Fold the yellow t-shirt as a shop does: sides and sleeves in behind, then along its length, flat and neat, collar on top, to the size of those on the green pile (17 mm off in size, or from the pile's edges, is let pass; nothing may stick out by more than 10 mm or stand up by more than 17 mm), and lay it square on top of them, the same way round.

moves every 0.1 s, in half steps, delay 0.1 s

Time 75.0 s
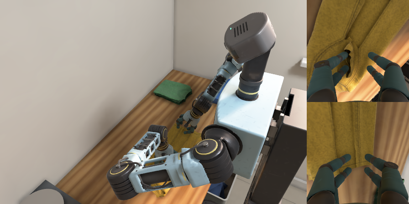C540 R531737478463591521423458548030t519477631i519523631m481523631r481476631e599653515 L508739420520598500598480502045t519531631i519470631m481469631r481530631e472663351

L518494499
L516490499
L514488499
L513484498
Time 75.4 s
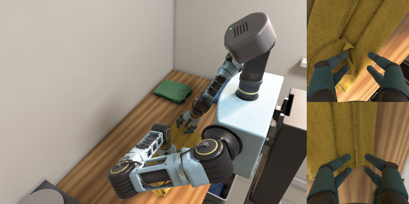C540 R531737478463591521423458548030t519477631i519523631m481523631r481476631e599653515 L511737420520598500598480502045t519531631i519470631m481469631r481530631e472663352

L511482498
L509480497
L507480497
L504484499
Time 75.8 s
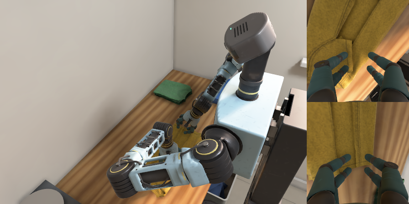C540 R531737478463591521423458548030t519477631i519523631m481523631r481476631e599653515 L513735420520598500598480502045t519531631i519470631m481469631r481530631e472663352

hold
hold
hold
hold
L488500490502506502500t500511500i500489500m500489500r500511500
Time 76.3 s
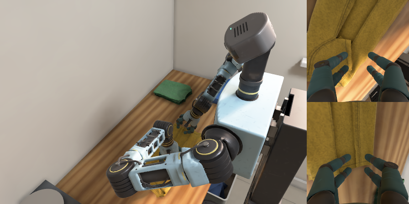C540 R531737478463591521423458548030t519477631i519523631m481523631r481476631e599653515 L513733420520598500598480502045t519531631i519470631m481469631r481530631e472662352

L475500481503514505500t500521500i500478500m500479500r500522500
L464500473503522507500t500520500m500480500
L459500468503526509500
L457500468503528509500
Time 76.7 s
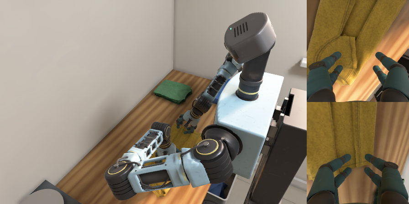C540 R531737478463591521423458548030t519477631i519523631m481523631r481476631e599653515 L509733417518598500598483493082t519550631i519452632m481452631r481548631e471661349

L455500467502530511500
L455502467502530511500
L459502468502532511500
L463504471504534513500
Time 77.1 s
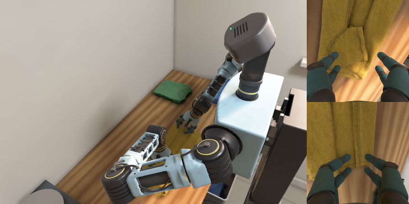C540 R531737478463591521423458548030t519477631i519523631m481523631r481476631e599653515 L501733412512599499596488476088t519552631i519448631m481448631r481552631e470658344

L464504473504536513500e496480479
L472504477504536513500e495478485
L475504481504534511500e496482487
R500500498 L482506485503526509500e500494490
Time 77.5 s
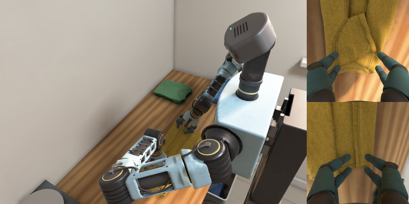C540 R531737478463591521423458548030t519477631i519523631m481523631r481476631e599653515 L495734407504600499590496456088t519552631i519448631m481448631r481552631e469655340

L486510487501518506500e502502490
L490516490e501504494
L492522490
L493526493
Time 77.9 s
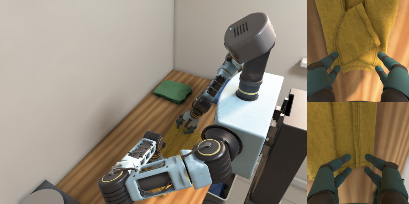C540 R531737478463591521423458548030t519477631i519523631m481523631r481476631e599653515 L492736406501600500585499447088t519552631i519448631m481448631r481552631e469654338

L495528493
L497528495
L498524498
L500516498
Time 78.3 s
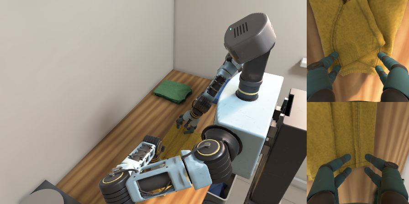C540 R531737478463591521423458548030t519477631i519523631m481523631r481476631e599653515 L491741405501600500585499447088t519552631i519448631m481448631r481552631e470656338

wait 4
L500500498
hold
L500502498
hold
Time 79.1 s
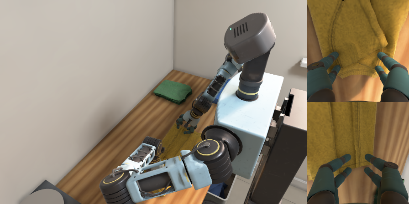C540 R531737478463591521423458548030t519477631i519523631m481523631r481476631e599653515 L491743405501600500585499447088t519552631i519448631m481448631r481552631e470657338

hold
L502502500
hold
L502502498t500502500i500498500m500498500r500502500
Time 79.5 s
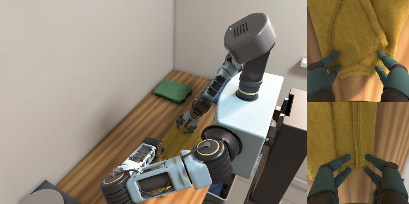C540 R531737478463591521423458548030t519477631i519523631m481523631r481476631e599653515 L491743405501600500585499447088t519552631i519448631m481448631r481552631e470657338

L500502498
L500502498t500504500i500496500m500496500r500504500
hold
Lt500502500
Li500498500
